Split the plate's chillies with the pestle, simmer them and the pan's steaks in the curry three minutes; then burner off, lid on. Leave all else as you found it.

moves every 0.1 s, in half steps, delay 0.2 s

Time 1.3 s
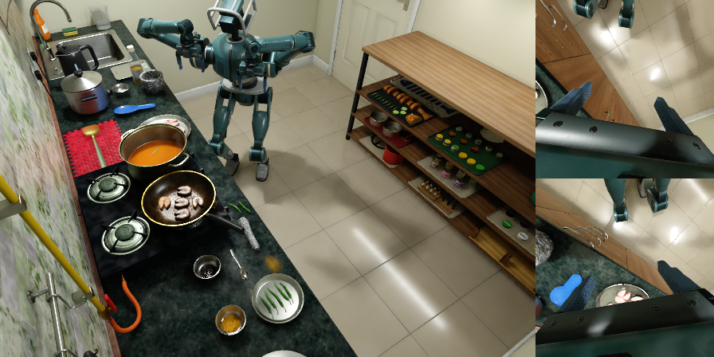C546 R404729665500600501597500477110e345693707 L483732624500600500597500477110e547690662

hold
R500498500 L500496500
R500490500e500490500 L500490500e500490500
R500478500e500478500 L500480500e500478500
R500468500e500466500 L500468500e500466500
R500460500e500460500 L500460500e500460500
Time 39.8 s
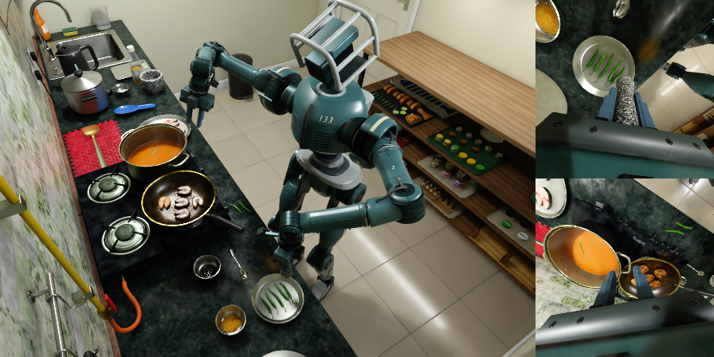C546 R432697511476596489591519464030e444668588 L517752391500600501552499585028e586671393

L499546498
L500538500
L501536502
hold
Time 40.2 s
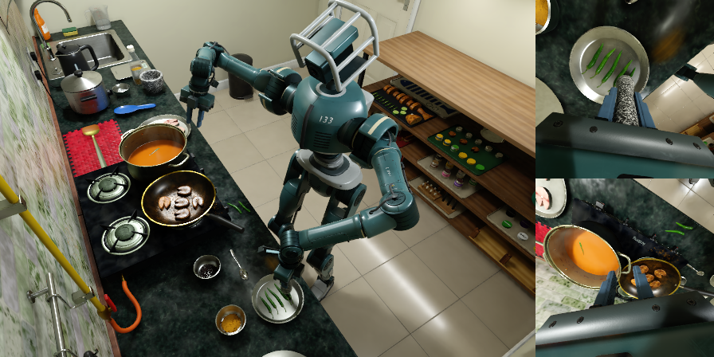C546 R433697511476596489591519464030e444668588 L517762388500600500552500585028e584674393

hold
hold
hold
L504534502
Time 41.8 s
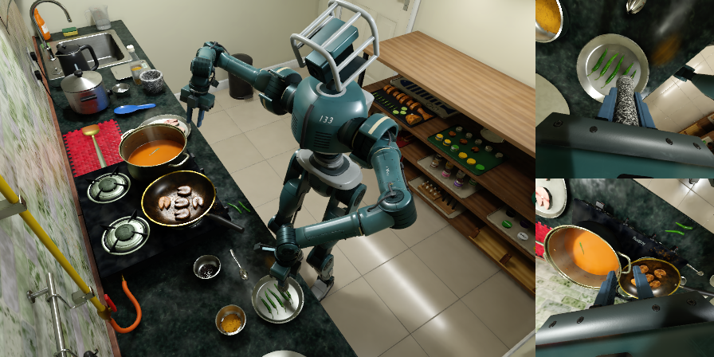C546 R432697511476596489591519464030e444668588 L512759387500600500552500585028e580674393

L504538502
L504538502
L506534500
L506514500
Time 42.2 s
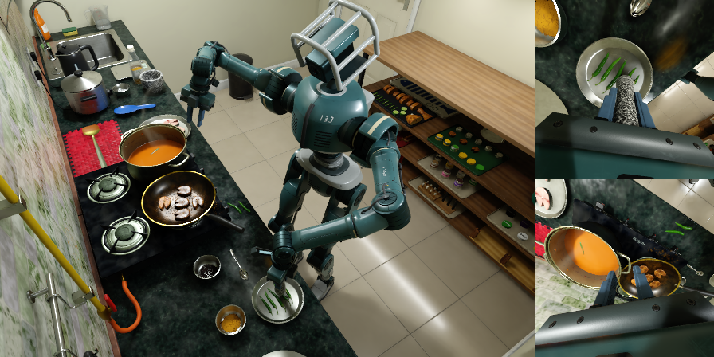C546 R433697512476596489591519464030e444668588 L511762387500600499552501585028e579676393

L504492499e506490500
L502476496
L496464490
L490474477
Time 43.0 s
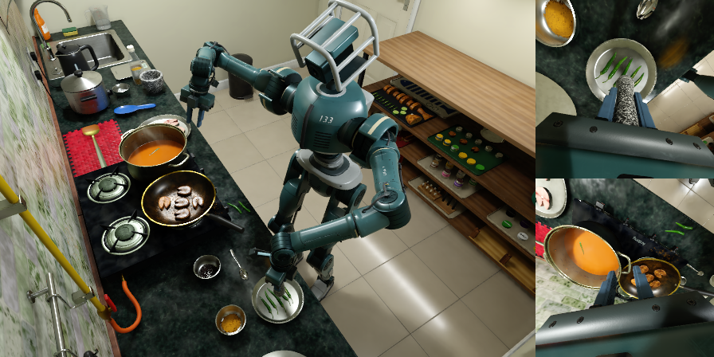C546 R432697511476596489591519464030e444668588 L510759381500600500552500585028e577676393

L503538500
L503538500
L503534500
L503514500
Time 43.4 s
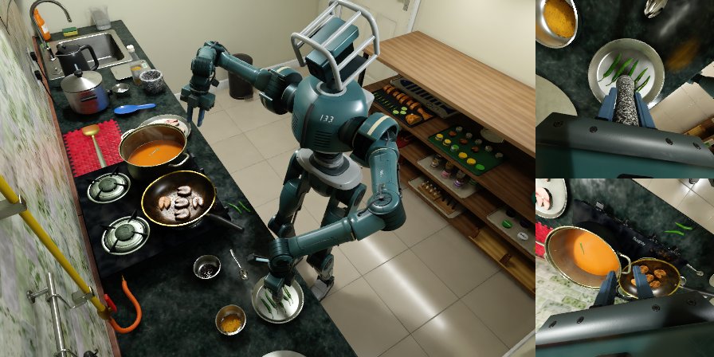C546 R433697512476596489591519464030e444668588 L509762381500600499552501585028e576677393

L503494500
L499476498
L490464498
L473472497
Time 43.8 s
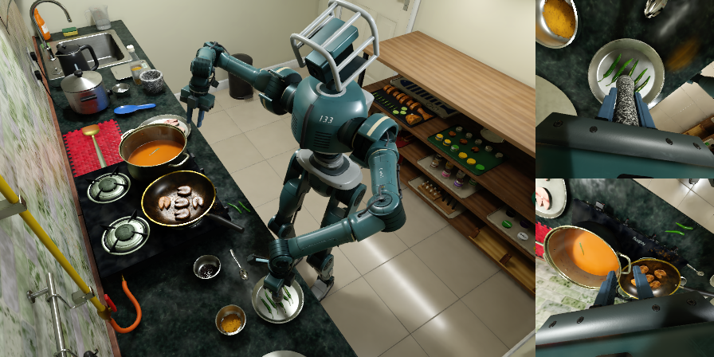C546 R432697511476597489591519464030e444668588 L509761381500600500552500585028e577676393

L465498493
L474528494
L489544496e476520503
L500540500e487518500
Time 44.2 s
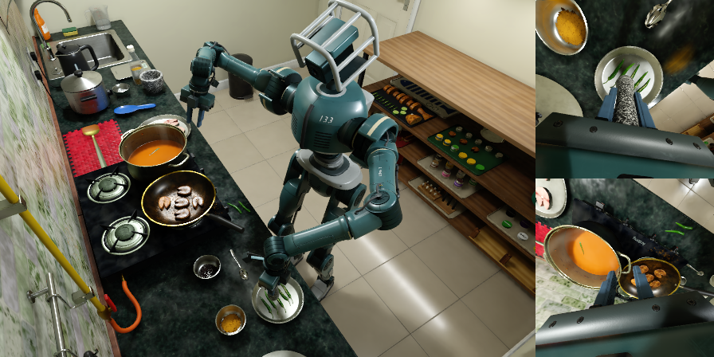C546 R432697511476596489591519464030e444668588 L504759379500600500552500585028e572677394

L503536500e493514501
L504538502
L507534502
L507516502
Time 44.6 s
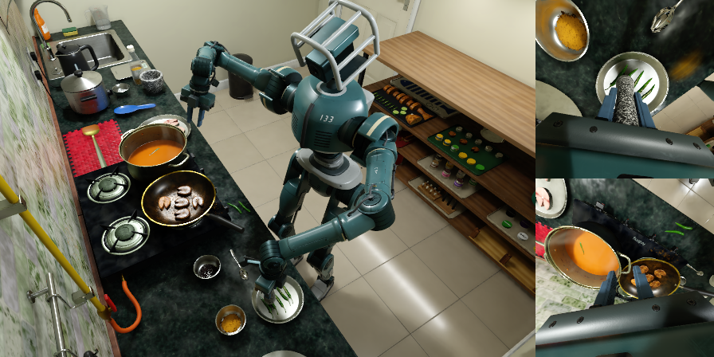C546 R433697512476596489591519464030e444668588 L502762379499600499552502585028e570678395

L507494502
L504476499
L496464495
L484474488
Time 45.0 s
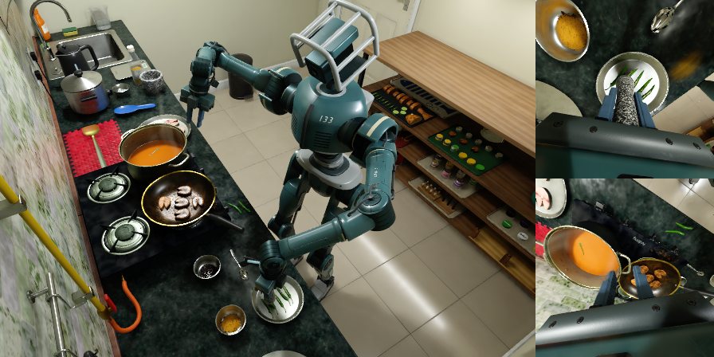C546 R432697511476597489591519464030e444668588 L503761379500600500552500585028e571677394

L479498481
L485528486
L493544495
L500542500
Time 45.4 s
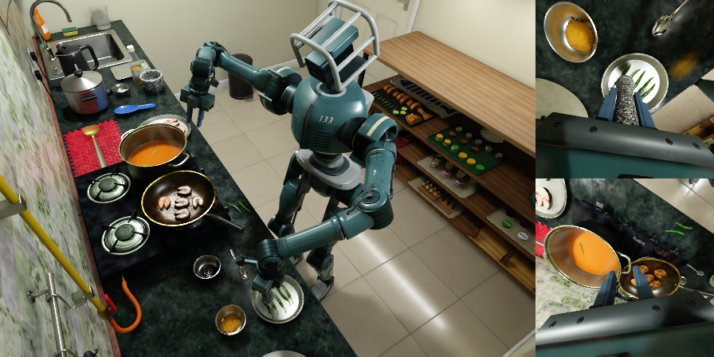C546 R432697511476596489591519464030e444668588 L500758376500600500552500585028e567678395

L502538499
L502538499
L502534499
L502514499
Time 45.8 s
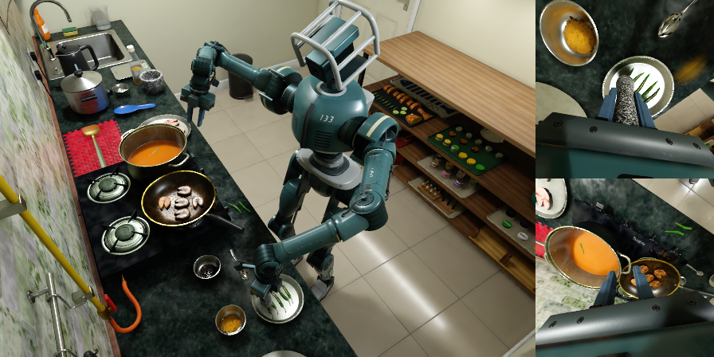C546 R433697512476596489591519464030e444668588 L500762376501600499552500586028e566680396

L502490499
L501462502
L504434507
L515418527e530448498
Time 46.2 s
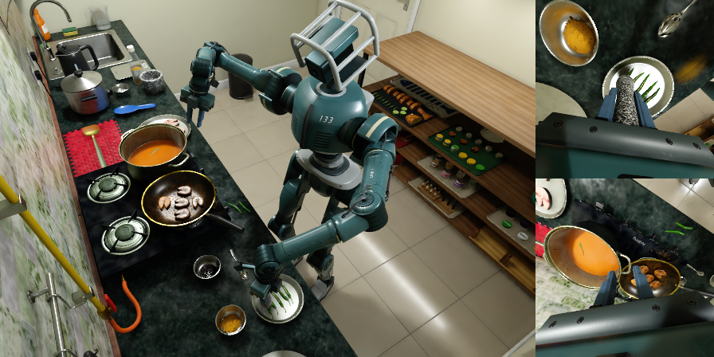C546 R432697511476597489591519464030e444668588 L500761376500600500552500585028e568678395

L525418547e541442499
L535432565e550448499
L541444578e554458501
L545450583e552464502
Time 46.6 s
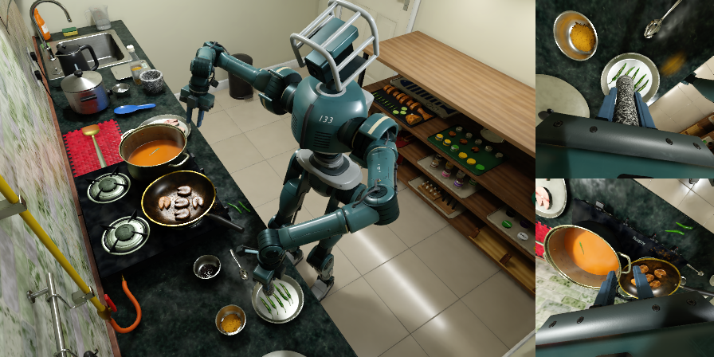C546 R432697511476596489591519464030e444668588 L503745383500600500552500585028e576667395

L544452581e546468505
L537458571e536472505
L530468556
L518482532
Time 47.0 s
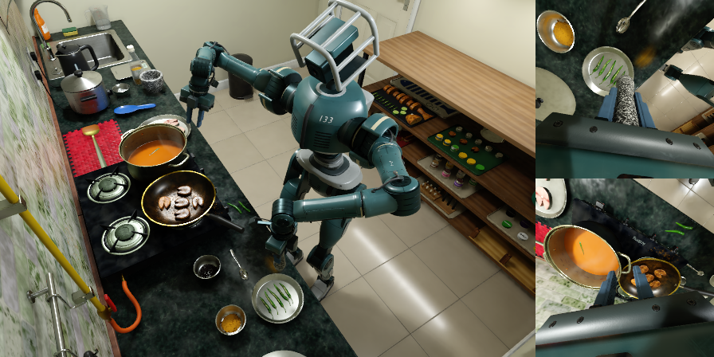C546 R432697511476596489591519464030e444668588 L513734400500600500552500585028e586660396

hold
hold
hold
hold
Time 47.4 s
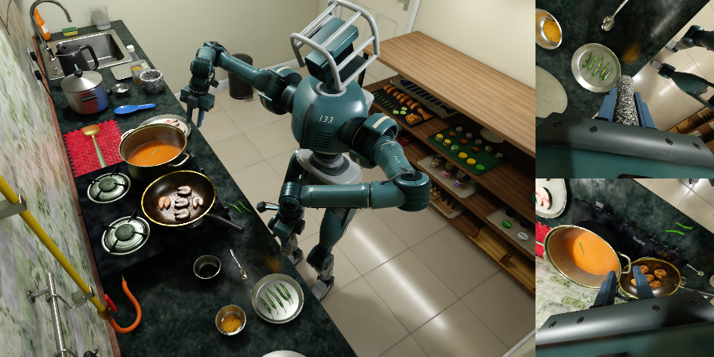C546 R432697511476596489591519464030e444668588 L516731406500600500552500586028e588659396

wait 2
L481498521500508500500
L464498544500518500500
L449498563499526498500
L442500571500530500500
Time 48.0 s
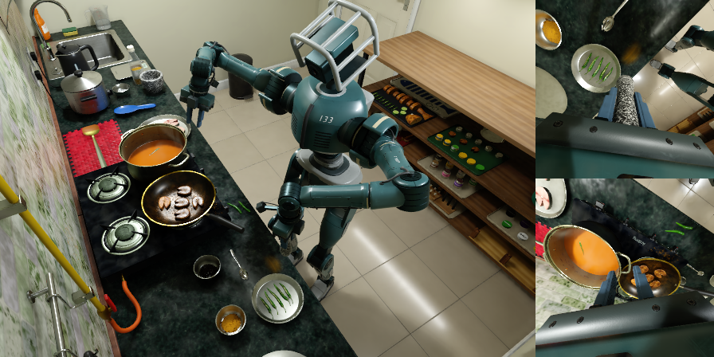C546 R433697511476596489591519464030e444668588 L513731408500600500555500583028e584659396

L439500574498530501500e425488520
L439500574500530503500
L438498575500530500500
L439500576502532499500
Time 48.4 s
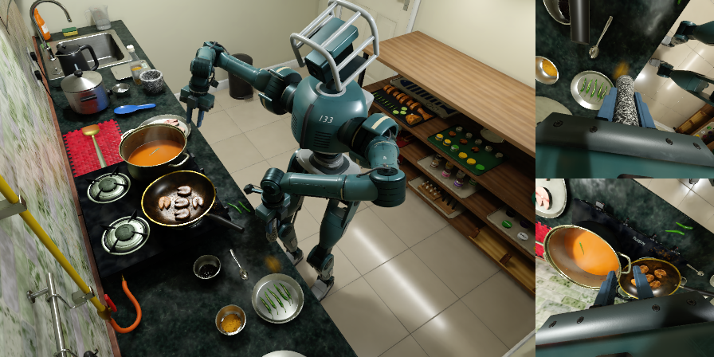C546 R432697511476597489591519464030e444668588 L501732423500600499572500570028e568657400

L439500576500532500500
L441500572501530502500
L449498563501524502500
L461498550500520500500e454500532
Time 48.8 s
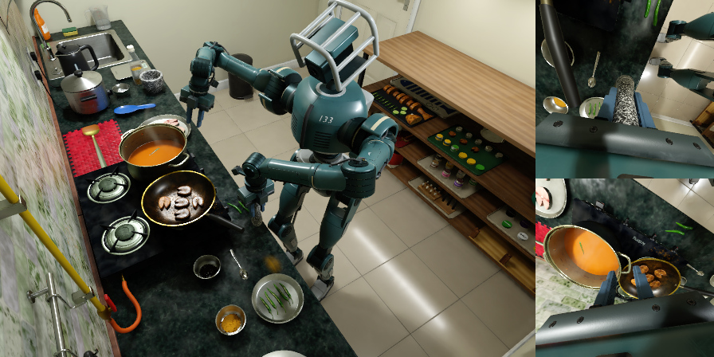C546 R432697511476596489591519464030e444668588 L488732440500600500586500551028e551659408

L480498525e475498519
L494498508e492498507
L502498499501500502500e502500499
L502498499e502500499
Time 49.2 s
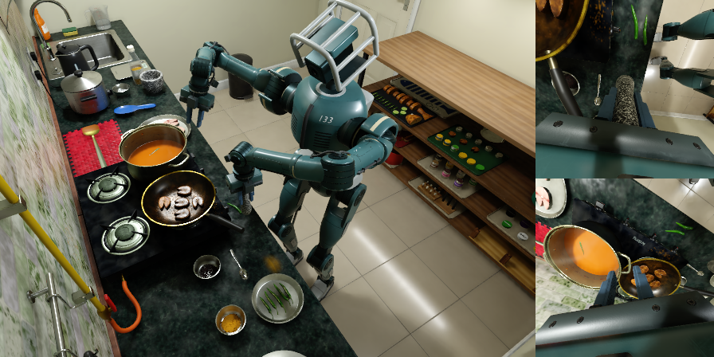C546 R432697511476596489591519464030e444668588 L481732448501600499591500541028e544659412

Le500498500
hold
hold
hold
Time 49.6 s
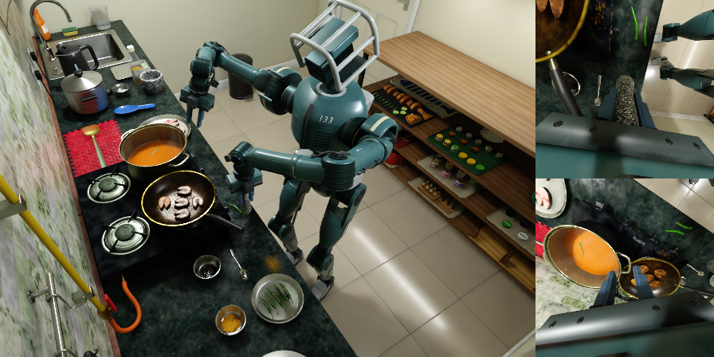C546 R432697511476596489591519464030e444668588 L482732448500600500591500541028e545659412

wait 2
L495522507
L493548514
L490570522
L488580526
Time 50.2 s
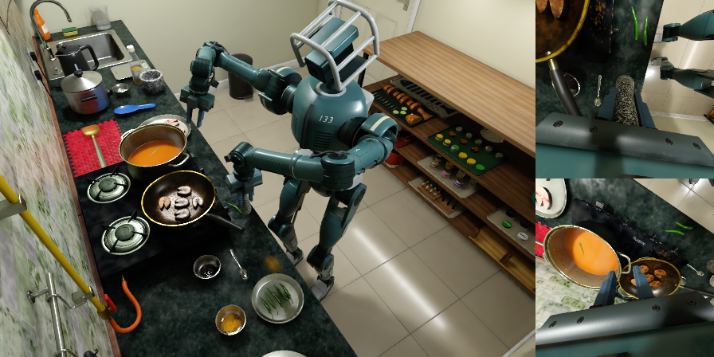C546 R433697511476596489591519464030e444668588 L481736449500600500591500541028e543661413

L490586528
L490584525
L491570521
L495554512
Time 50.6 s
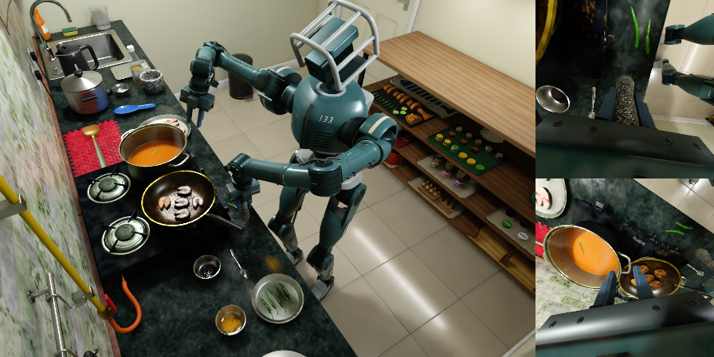C546 R432697511476596489591519464030e444668588 L479753455500600500591500540028e536671416

L497538505
L498528501
L500512500
L501506502
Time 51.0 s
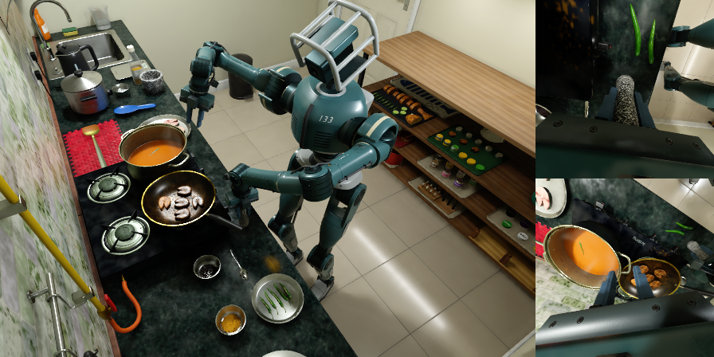C546 R432697511476596489591519464030e444668588 L478765457500600500591500540028e533677418

hold
hold
L500498500
hold
hold
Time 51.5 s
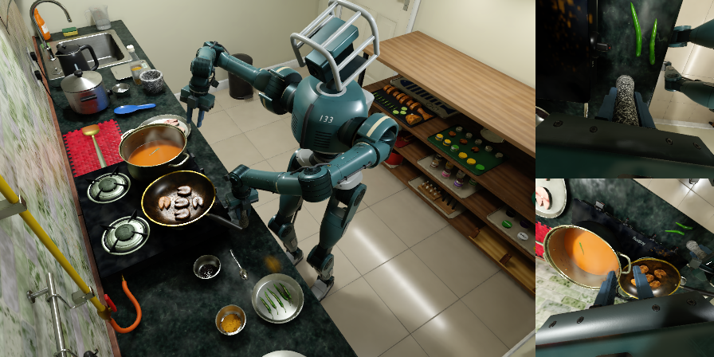C546 R432697511476596489591519464030e444668588 L478765457500600500591500540028e533677418

hold
L500500500500500500510
L500500500500500500508
hold
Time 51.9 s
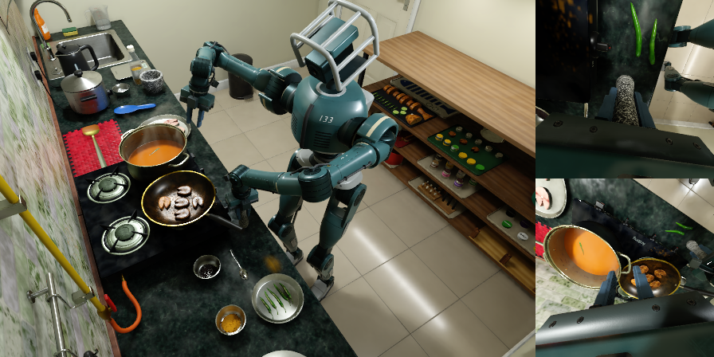C546 R432697511476596489591519464030e444668588 L478765457500600500591500541033e533677418

hold
hold
L500486500
L501468502
L501450502
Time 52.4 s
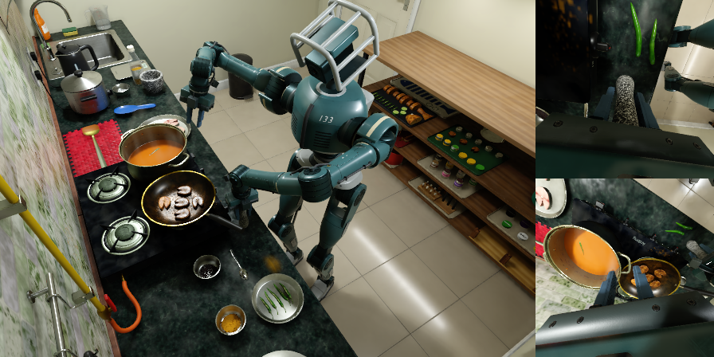C546 R432697511476596489591519464030e444668588 L478765457500600500591500540036e533677418

L501442502
L498442501
L498448501
L500468500
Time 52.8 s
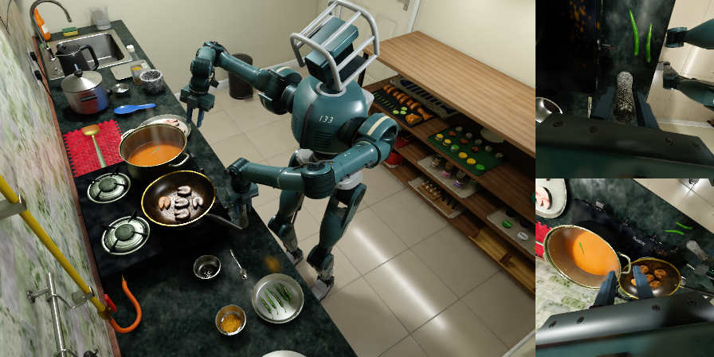C546 R432697511476596489591519464030e444668588 L478754457500600500591500541036e535670417

L500488500
hold
L500500500500500500497
L500500500500500500496
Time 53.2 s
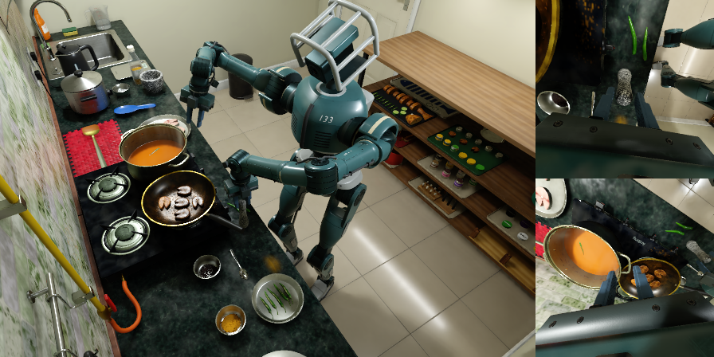C546 R432697511476596489591519464030e444668588 L478748457500600500591500541036e536668417

L500500500500500500497
hold
L500500500500500500497
hold
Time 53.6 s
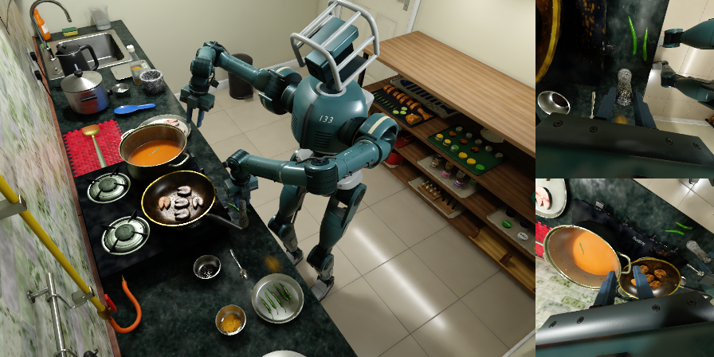C546 R432697511476596489591519464030e444668588 L478748457500600500591500541030e536668417

L500500500500500500497
hold
hold
L500500500500500500496
L500500500500500500508
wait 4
L512502474496500498500
L525506447492500497500
L533514429490498495500
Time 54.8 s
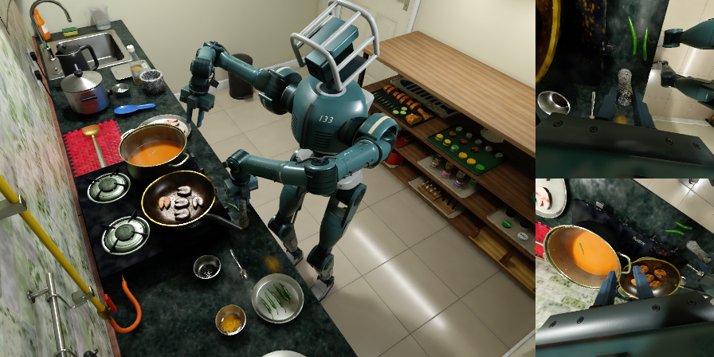C546 R432697511476596489591519464030e444668588 L478748457500600500591500540027e537668416

L535522425490498495500
L533532429490500495500e524502479
L532542433488500495500
L527556442486500493500
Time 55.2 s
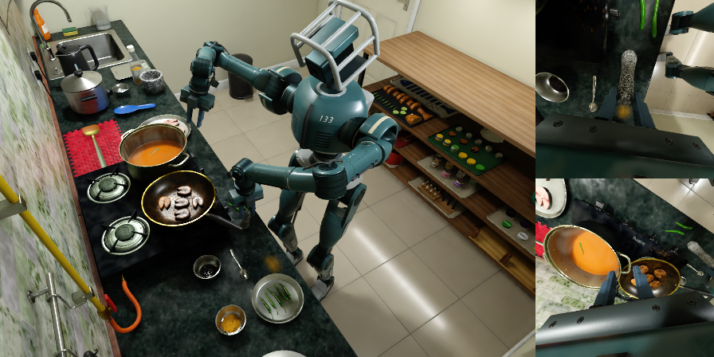C546 R432697511476596489591519464030e444668588 L485751442503600493591500541027e543668410

L522568455486500493500
L514572467488500495500
L507568481489500496500
L505560490492500497500
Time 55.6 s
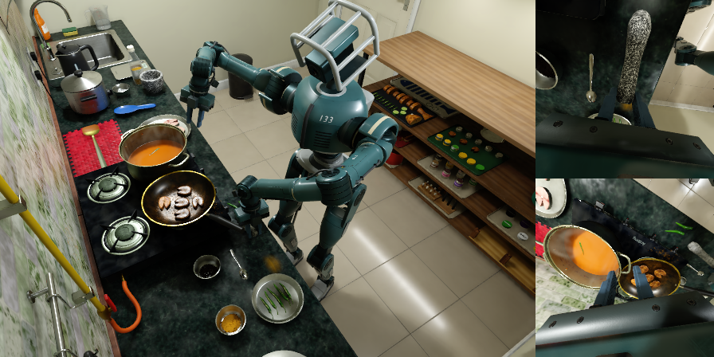C546 R432697511476597489591519464030e444668588 L490764430507598484591500541027e543673409

L502548496495500497500
L502542499495500497500
L502536499493500498500
L500522500
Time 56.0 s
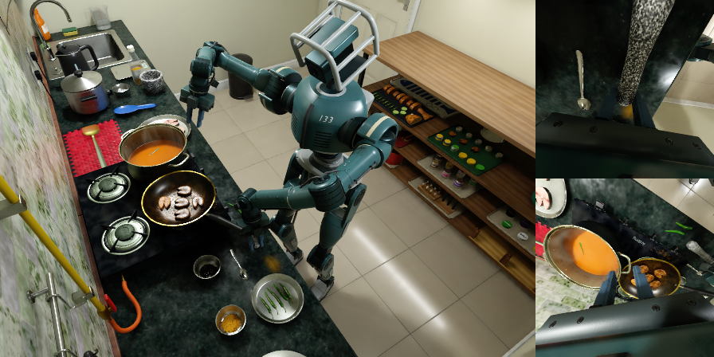C546 R432697511476596489591519464030e444668588 L491776428510597478591500541027e539680411

hold
hold
hold
hold
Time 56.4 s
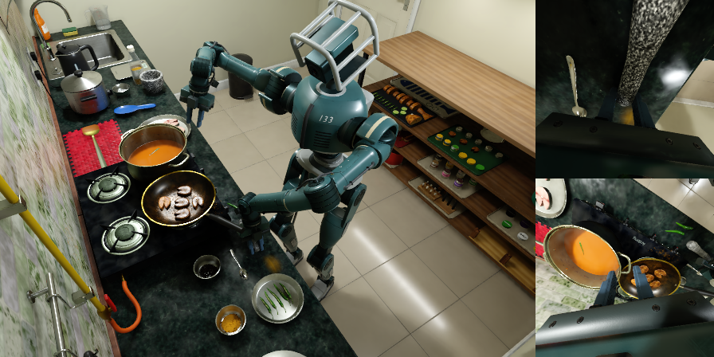C546 R432697511476596489591519464030e444668588 L491780428511596476591500541027e538682412

hold
hold
hold
L500498500500500500519
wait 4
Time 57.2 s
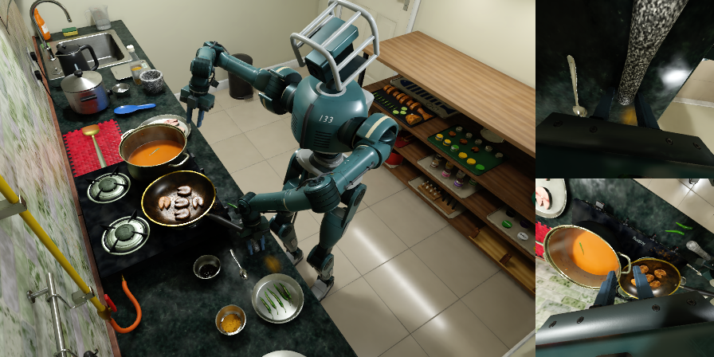C546 R432697511476596489591519464030e444668588 L491779428510596476591500541045e538682412

hold
L500484503500500500504
L495454510
L490424516502500499509
L490406522e507438505
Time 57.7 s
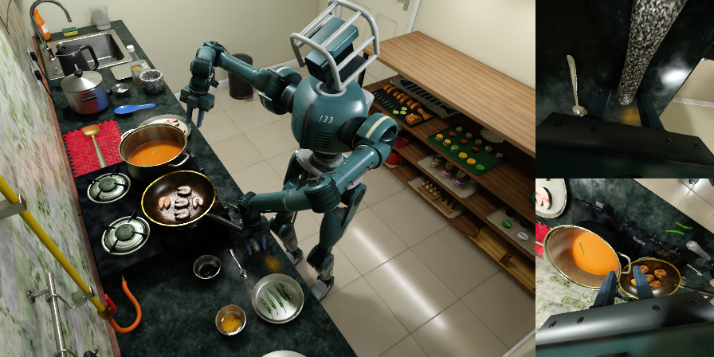C546 R432697511476596489591519464030e444668588 L491777428511596476591500541050e538679412

L488404523501500502504
L490418522
L496444514
L498476504
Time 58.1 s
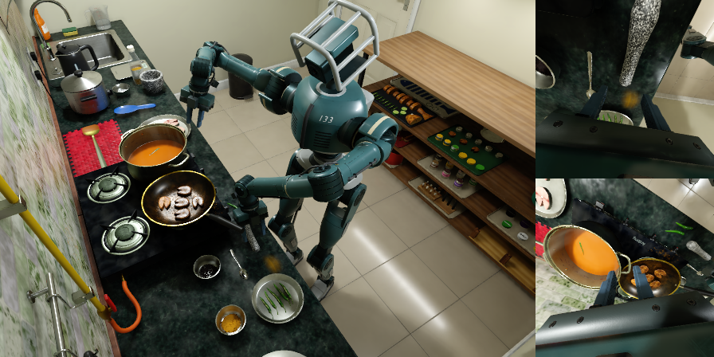C546 R432697511476597489591519464030e444668588 L488758433510597476591501541060e540667413

L498496501
hold
hold
hold
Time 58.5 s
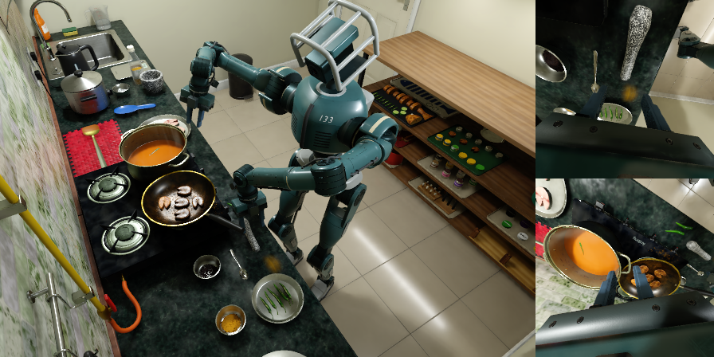C546 R432697511476596489591519464030e444668588 L488753434510597477591500541060e540666413

hold
hold
hold
L500502500
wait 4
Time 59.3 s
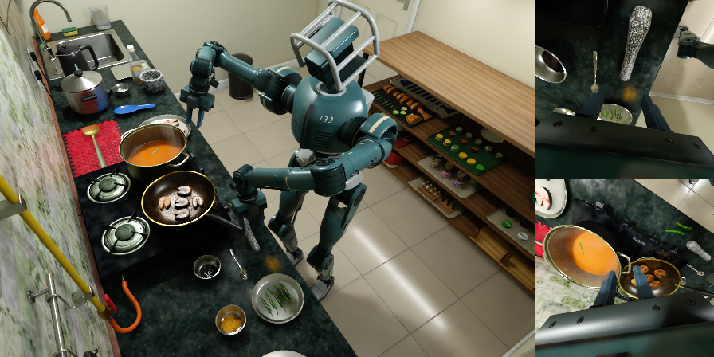C546 R432697511476596489591519464030e444668588 L488753434510597477591500541060e540666413

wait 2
L511498491495492504495
L525496481491480508487
L539492472486472515500
L548492467483466520489
L551490464483462523500
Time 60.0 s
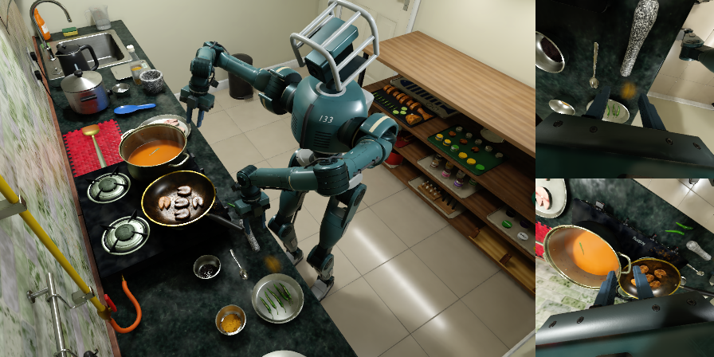C546 R432697511476596489591519464030e444668588 L493752431508596472585508552047e544663411

L551492464483462523492
L551490464484462524500
L552490463484462524492e542478485
L551490464485462526500e545488482
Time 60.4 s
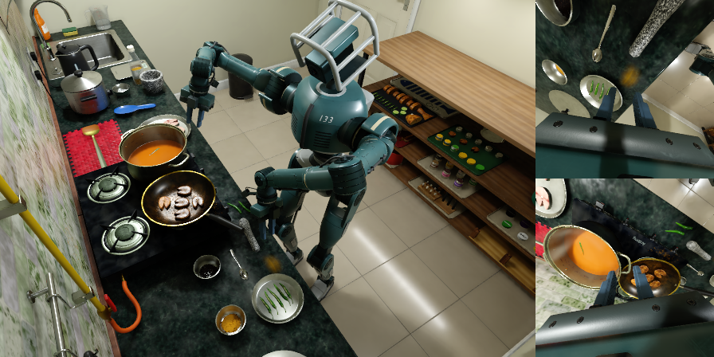C546 R432697511476597489591519464030e444668588 L503750423500592462565529570030e553657407

L546494465487464527500e550510472
L536500471487464527500e540522473
L523508480488466529500
L514510488490472525500e511528485
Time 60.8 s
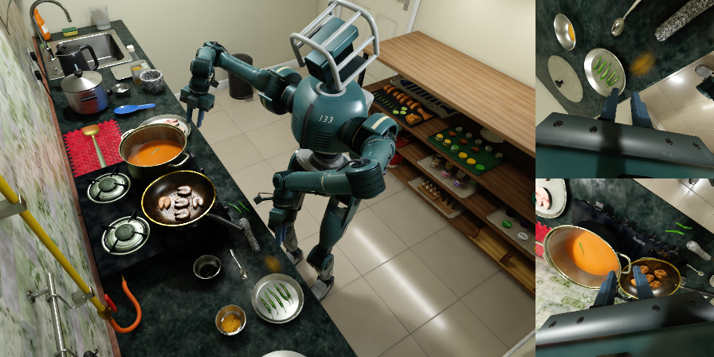C546 R433697511476596489591519464030e444668588 L513749416494588452537547580022e563658402

L509508492492480518500e511536482
L506504495495488510500
hold
hold
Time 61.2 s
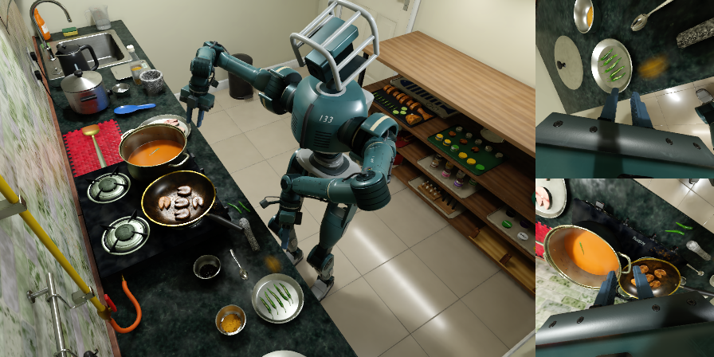C546 R432697511476596489591519464030e444668588 L515751414490583446517555582022e565664399

hold
hold
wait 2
L498526489
L496556477501500502497e502550487
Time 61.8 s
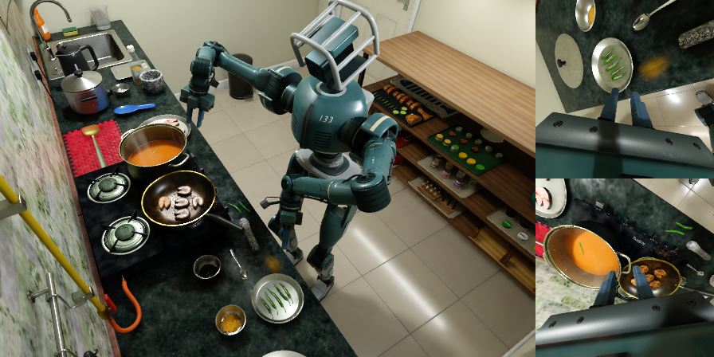C546 R432697511476596489591519464030e444668588 L515751414490583446516555582022e565664399

L495578467e514582480
L494586463e511582485
L495582464
L494568468e506554495
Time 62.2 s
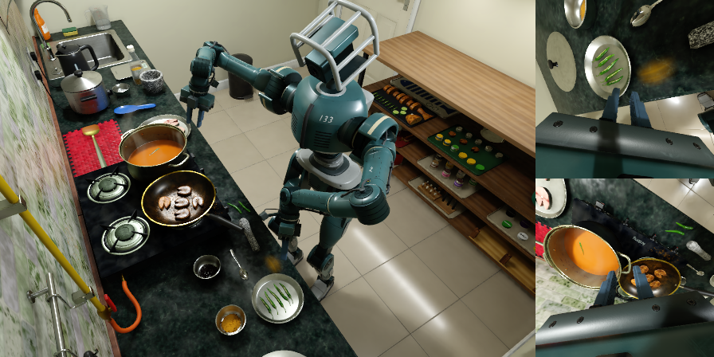C546 R432697511476597489591519464030e444668588 L514766408490584446516555582019e566678396

L495552473e513552497
L496540477e513540497
L498520486e503516500
L499506496
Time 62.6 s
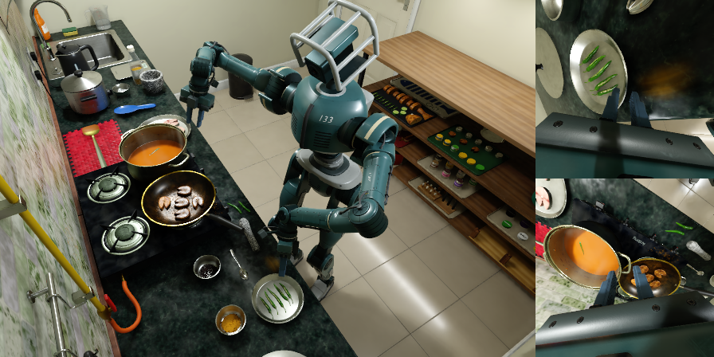C546 R432697511476596489591519464030e444668588 L513778402490584446516555582019e568688395

hold
L499502496500500500481
hold
L499502498
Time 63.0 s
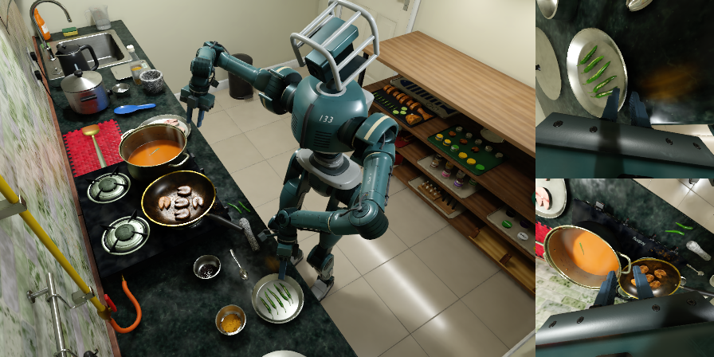C546 R433697511476596489591519464030e444668588 L513778401489584446517555582017e568688395

hold
hold
L500500500
hold
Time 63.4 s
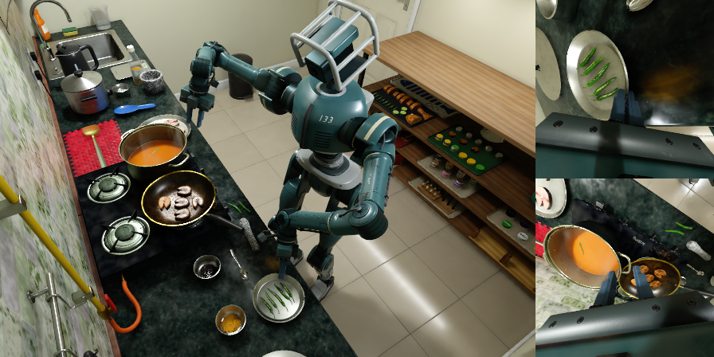C546 R432697511476596489591519464030e444668588 L513779401490584446517555582004e568688395

hold
L500474500
L500446500498500501500
L502424499
L501416502498500501500
L502406499
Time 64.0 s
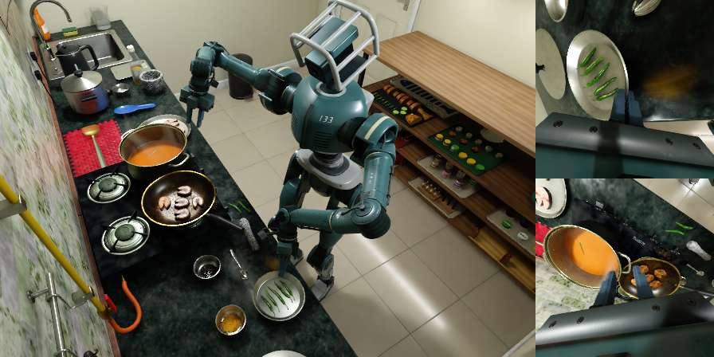C546 R432697511476596489591519464030e444668588 L513771401489584446516555582003e571683394

L500408500e524444500
L500420500e517450504
L501438502
L500464500
